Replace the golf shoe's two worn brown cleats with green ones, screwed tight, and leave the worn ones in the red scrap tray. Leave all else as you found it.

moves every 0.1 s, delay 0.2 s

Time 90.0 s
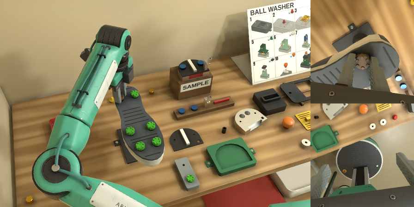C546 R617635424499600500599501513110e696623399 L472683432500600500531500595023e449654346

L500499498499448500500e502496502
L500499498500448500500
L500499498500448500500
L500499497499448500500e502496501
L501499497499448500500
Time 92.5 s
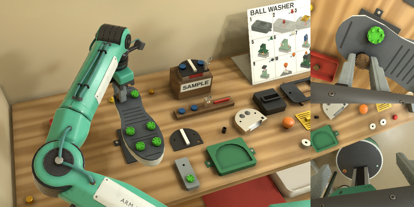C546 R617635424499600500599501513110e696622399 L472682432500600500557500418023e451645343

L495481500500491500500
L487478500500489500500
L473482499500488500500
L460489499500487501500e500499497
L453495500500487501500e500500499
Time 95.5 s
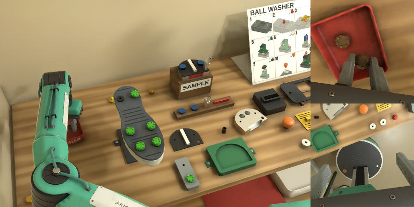C546 R617635424499600500599501513110e696623399 L425725434500600500600500490023e446662342

L501506499
hold
L501499499
hold
L501499499
L501499499500500500515
L501499499500500500508
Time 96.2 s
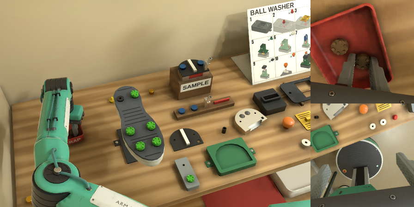C546 R617635423499600500599501513110e696623399 L425730434500600500600500490023e446663343

hold
hold
L501497499
L501490499500502500500
L501482499500504500505
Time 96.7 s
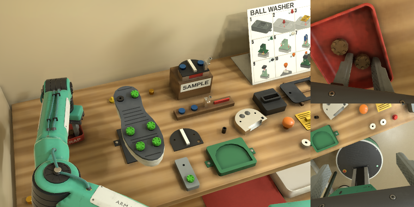C546 R617635424499600500599501513110e696623399 L425730434500600500600500490031e446663343

L501473499500506500500
L501464499500508500500
L501455500500509500500
L501448500500509501500e507480505
L503445498500509501500
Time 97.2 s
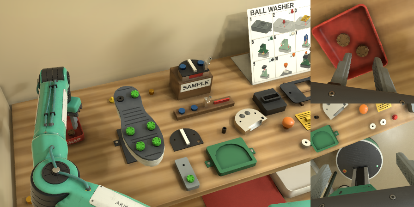C546 R617635423499600500599501513110e696623399 L425717434500600500598500480036e446661342

L505444497500509500500
L509446495500509500500
L515449493500509500500
L524453488499509500500e505481495
L532459484499509500500
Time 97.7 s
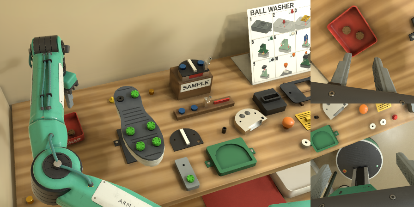C546 R617635424499600500599501513110e696623399 L428688433500600501593500463036e449651343

L540470480500509500500
L545482478500509500500
L548492477499509500500
L550497476499509500500e495502485
L551499476500509499500e496501486
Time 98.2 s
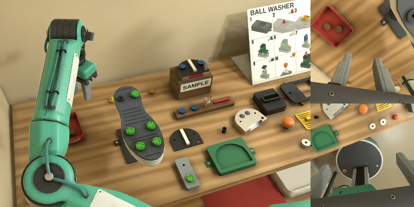C546 R617635423499600500599501513110e696623399 L447672423500600501585501448036e448645335

L551499476500509499500
L551500475499509499500
L551500476499509499500
L551500476500509499500
L551500476500509499500e502493499
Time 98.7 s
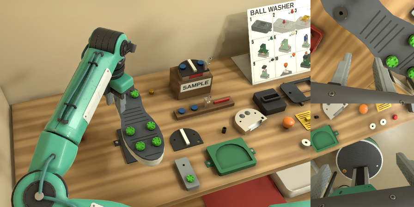C546 R617635423499600500599501513110e696623399 L474672411499600500575501434036e446647328

L550500476499509499500
L551499476499511499500
L551500476500513499500e508482502
L551501476500514499500e510478503
L551502476500515499500e511481509
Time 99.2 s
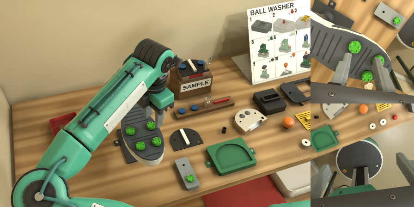C546 R617635423499600500599501513110e696622399 L501672399500600500561501420036e447643328

L548507477499515499500
L539522482499513499500
L528538487500511499500
L516549492500508499500
L507552496499505499500e496515510
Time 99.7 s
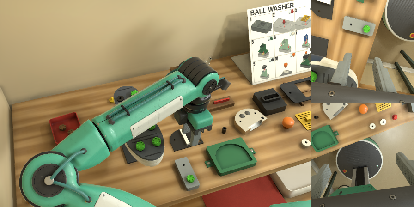C546 R617635423499600500599501513110e696622399 L525679388499600500538500408036e452635332

L503552498499504499500e496515508
L502548499500504499500
L501540499501504500500
L500532499501504500500e496517509
L500523499500504500500
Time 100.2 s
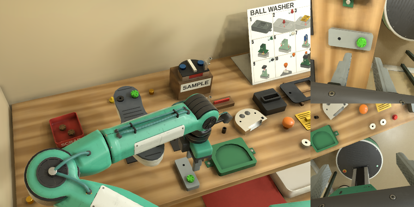C546 R617635424499600500599501513110e696623399 L527706387500600499529499404036e450642337

L501515498500504500500
L501507499
hold
hold
L501499499
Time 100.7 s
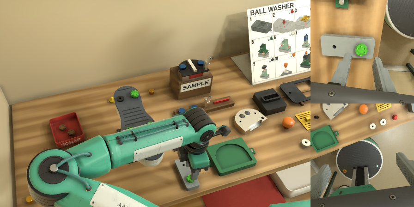C546 R617635424499600500599501513110e696622399 L527716387500600500523500403036e449648340

L501500499
L501504499500502500500
L500509500500504500500
L500515500500505500500
L500519500500506500500
L501518499500507500500
L501514499500507500500
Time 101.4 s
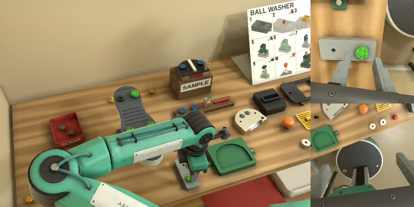C546 R617635424499600500599501513110e696622399 L527720387500600500518500402036e448650341

L501509499501505500500
L501505499501504500500
L500502499
hold
hold
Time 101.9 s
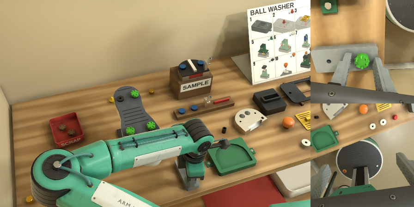C546 R617635424499600500599501513110e696622399 L527727387500600500507500400036e448653343

L501499500500500500464
hold
hold
hold
hold
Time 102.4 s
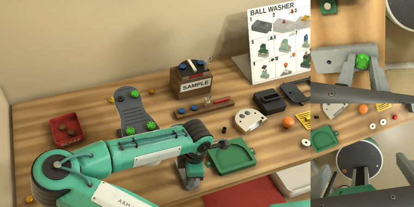C546 R617635424499600500599501513110e696622399 L527727387500600500507500400023e448653343

hold
L501494499500498500500
L501488499500495500500
L500480499500492500500
L500473499500491500500e502488494
L501463499500490500500e503483492
L501455499500490501500e504482492
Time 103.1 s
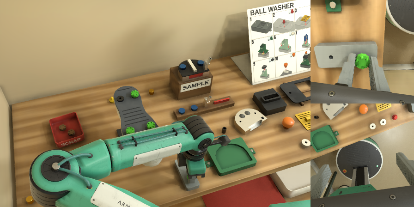C546 R617635424499600500599501513110e696622399 L527723387500600500514500401023e448652341

L501450500500492500500e504483492
L500448500499494500500e505482493
L499447500499495500500e506481494
L498447502500495501500
L492449507500494501500
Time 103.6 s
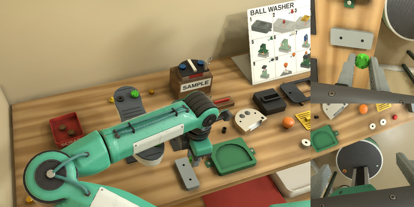C546 R617635423499600500599501513110e696623399 L527699387501600500529500404023e450642336

L483454514500491500500
L473464522500488500500
L466475528500486500500
L462486532500485501500e500500500
L460495534500484501500e500501502
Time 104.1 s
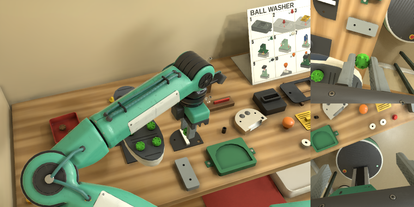C546 R617635423499600500599501513110e696623399 L520673393501600500544500410023e451636333

L459498534501486501500e500503505
L459500534501488501500e501504508
L459501534501489501500e502502510
L460501534501490501500
L461500533501490501500
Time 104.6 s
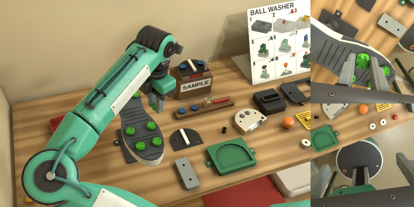C546 R617635423499600500599501513110e696623399 L498669411501600500566499425023e451638334

L464501530500489501500
L470500525500490501500
L476500520501490501500
L484500514501492501500
L490500508500494501500
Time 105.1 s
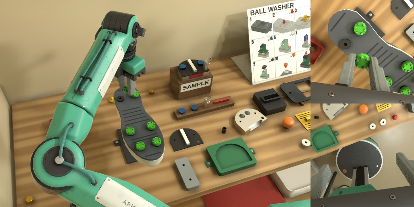C546 R617635424499600500599501513110e696622399 L477669428501600499579499439023e453638341

L496500503
hold
hold
hold
L501503500
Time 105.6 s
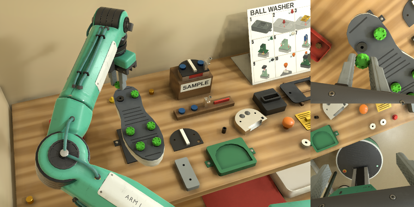C546 R617635423499600500599501513110e696622399 L472670432500600500584500446023e454638344

L501508500e500501499
L501513499500499500500
L501516499
L501517499501499500500
L501514499501499500500
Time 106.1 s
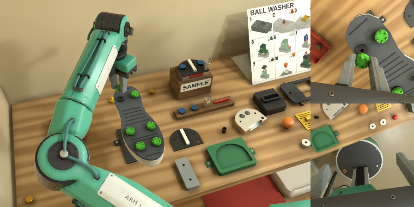C546 R617635424499600500599501513110e696623399 L472674432500600500585500447023e454639343

L501509499500499500500
L502506499
L502504499
L501503499
L501503499
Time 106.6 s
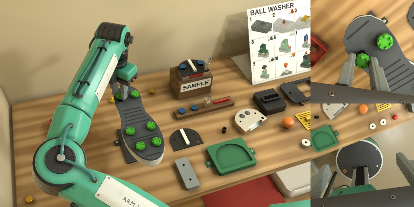C546 R617635424499600500599501513110e696622399 L472681432500600500585500448023e452642342

L501503499
hold
hold
L501500499500522500500e501500502
L501500499500545500500
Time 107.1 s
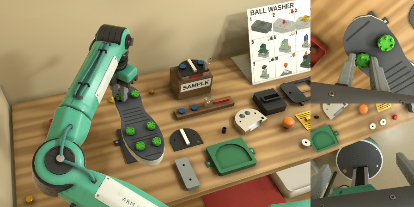C546 R617635423499600500599501513110e696622399 L472682432500600500585500448023e452642342

L501500499500555500500
L502500499500556500500e499505503
L502500499500556500500
L502500499500555500500
L502500499501555500500e499506502
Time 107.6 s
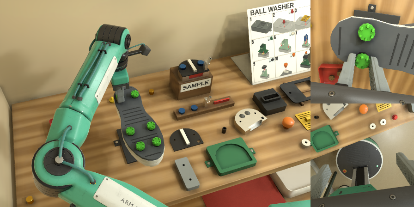C546 R617635423499600500599501513110e696622399 L472683432500600500518500402023e451644343

L502500499501556500500
L502500499500556500500e500504503
L502500498501556500500
L502500498501556500500e499504502
L502500498500556500500
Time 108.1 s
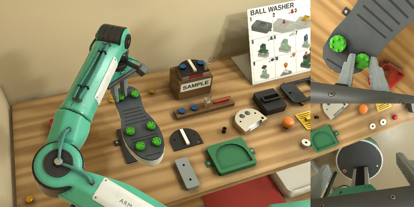C546 R617635424499600500599501513110e696622399 L472683433500600500425500434023e451647344

L502500498500556500500
L501500498500555500500e500504503
L501500498500555500500
L501501498500556500500e500504503
L501501498500556500500
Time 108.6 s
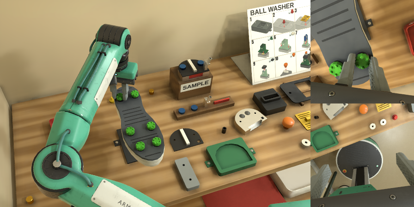C546 R617635424499600500599501513110e696622399 L472683433500600500405500531023e450649344

L501501498500556500500e500503503
L501501498500556500500
L501500498500555500500
L501500499500555500500e501503503
L501499499500556500500
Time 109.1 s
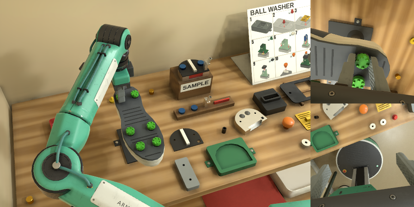C546 R617635423499600500599501513110e696622399 L472683432500600500479500598023e450651345

L500498499500556500500
L500497499501555500500e500502502
L500497499501555500500
L501496499501555501500
L501495499501555500500e501500503
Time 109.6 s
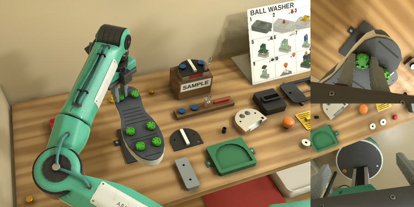C546 R617635424499600500599501513110e696623399 L472683432500600500573500568023e449653346

L501494499501551500500e501499502
L501494499501532500500e501500502
hold
hold
L501494499501500500500
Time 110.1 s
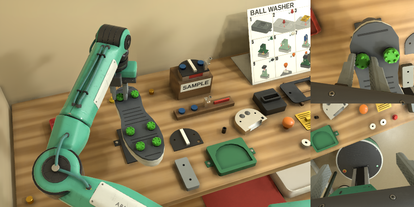C546 R617635424499600500599501513110e696623399 L472683432500600500600500495023e449654346

hold
L501498499500500500500
hold
hold
hold
L501499499
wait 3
L501498499500500500514
L501497499500499500509
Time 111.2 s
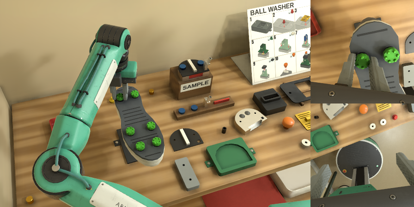C546 R617635423499600500599501513110e696623399 L472683432500600500600500494023e449654346

L501495499501494500500
L501496499501476500500
L501498499500458500500
L502499499499450500500e502495501
L502499500500449500500
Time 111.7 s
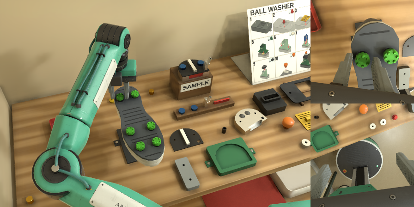C546 R617635423499600500599501513110e696623399 L472682432500600500599500510032e449654346

L501499499500449501500
L501500499500448500500e502496502
L501499499500448500500
L501498499500449500500
L501499499500449500500e501497500
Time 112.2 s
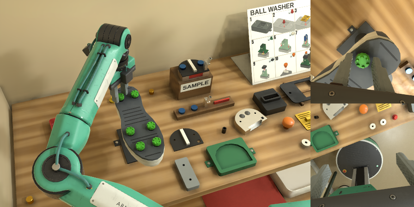C546 R617635424499600500599501513110e696623399 L472682432500600500549500587032e450652346

L501500499500448500500
L501499499500448500500
L501499499500448500500e502496501
L501499499500449500500
L502499499500449500500
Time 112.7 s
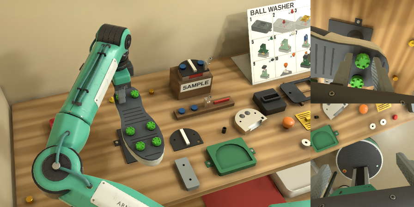C546 R617635423499600500599501513110e696622399 L472682432500600500455500589032e450651345

L501499499500448499500e502495502
L501499499500448499500
L501499499500449500500
L501500499500449500500e502496501
L501500499500448500500
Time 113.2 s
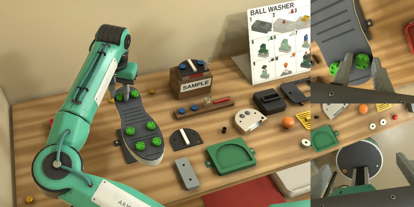C546 R617635423499600500599501513110e696622399 L472682432500600500401500513032e450649344

L502499499500448500500
L501499499500449500500e502495501
L501499499500449500500
L501498499500448500500
L501500499500452500500e502495501
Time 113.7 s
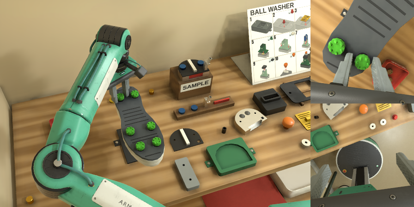C546 R617635424499600500599501513110e696623399 L472683432500600500433500426032e450647344

L501499499500469500500
L502498499500487500468
L502499499500498500500
L501499499500506500500
L501499499500524500500
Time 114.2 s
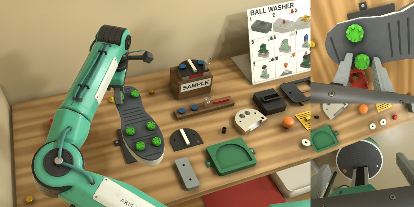C546 R617635423499600500599501513110e696622399 L472683432500600500494500400028e451645343

L501499499501542500500e500503502
L501499499501550500500
L501499499500552500500
L501499499500552500500e500504503
L501499499500552500500
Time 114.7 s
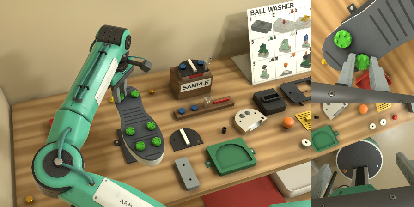C546 R617635424499600500599501513110e696623399 L472683432500600500445500417023e451647344

L501499499500552500500
L501499499500552500500e500503503
L501499499500551500500
L501499499500551500500
L501499499500552500500e501501502
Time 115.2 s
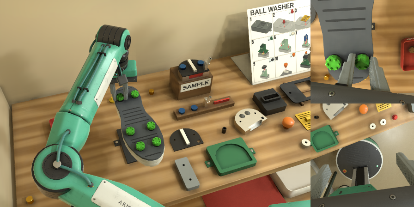C546 R617635423499600500599501513110e696622399 L472683432500600500400500500023e450649344

L501499499501552500500
L501499499501552500500
L501499499500552500500
L501499499500552500500e501501503
L501499499501552500500
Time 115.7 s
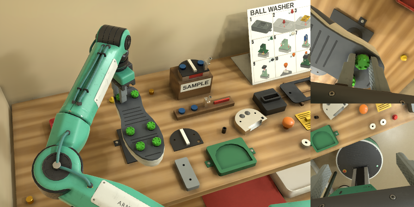C546 R617635424499600500599501513110e696623399 L472683432500600500444500583023e450651345

L501499499500552500500
L501499499500552500500e500504502
L501499499501552500500
L501499499501552500500e500502502
L501499499501552500500
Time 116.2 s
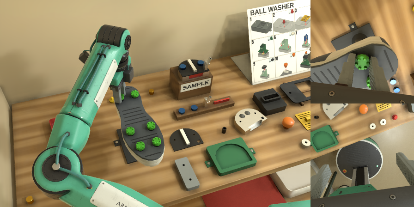C546 R617635424499600500599501513110e696623399 L472683432500600500537500593023e449653346

L501499499501552500500
L501499499501552500500e500502501
L501499499501548500500
L501499499500530500500
hold
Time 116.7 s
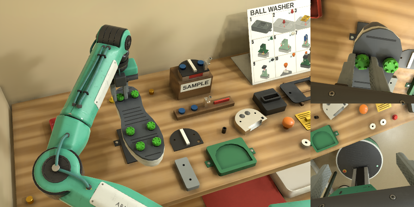C546 R617635424499600500599501513110e696622399 L472683432500600500598500521023e449654346

hold
L501499499500500500500
L501499499500500500515
L501499499500499500509
L501499499500495500500
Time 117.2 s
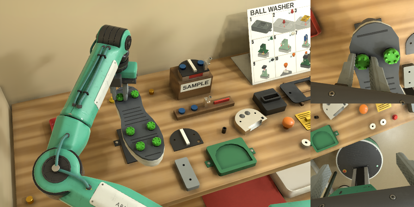C546 R617635423499600500599501513110e696622399 L472683432500600500600500494023e449655346

L501499499500477500500
L501499499500458500500e501497500
L501499499500450500500
L502498499500449500500
L502499499500448500500e501497499
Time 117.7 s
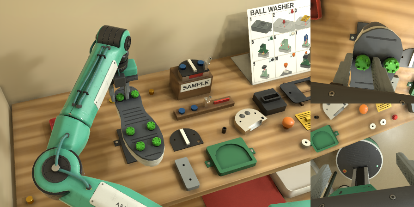C546 R617635424499600500599501513110e696622399 L472684432500600500593500537032e449654346

L501499499500448500500
L501498498500449500500
L501498499500449500500e502496502
L501499499500448500500
L502498499500448500500e502495501
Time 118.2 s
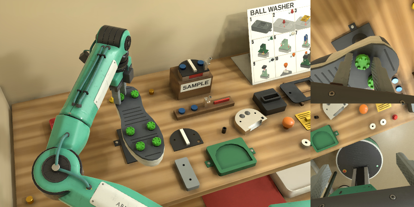C546 R617635423499600500599501513110e696623399 L472683432500600500522500597032e449653345

L501499499500449500500
L501498499500449500500
L501499499500448500500e502495501
L501499499500448500500
L501498499500449500500
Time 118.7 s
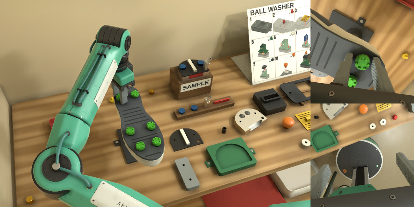C546 R617635423499600500599501513110e696623399 L472683432500600500432500573032e450652345

L501499499500449500500e502495501
L501499499500448500500
L502498499500448499500
L501499499500448499500e502496501
L501499499500449500500
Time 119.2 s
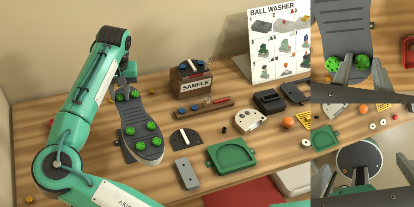C546 R617635423499600500599501513110e696623399 L472683432500600500401500485032e450649344

L501498499500449500500
L501498499500448500500e502495501
L501499499500448500500
L502499499500452500500
L502499499500469500500
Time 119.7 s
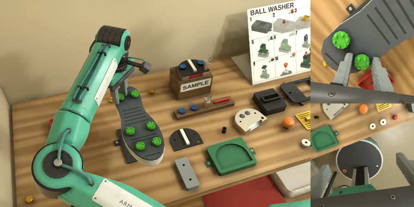C546 R617635423499600500599501513110e696623399 L472683432500600500457500410032e450647343

L501498499500488500468
hold
L501498499500505500500e502497501
L501499499500524500500e501499502
L501499499500542500500
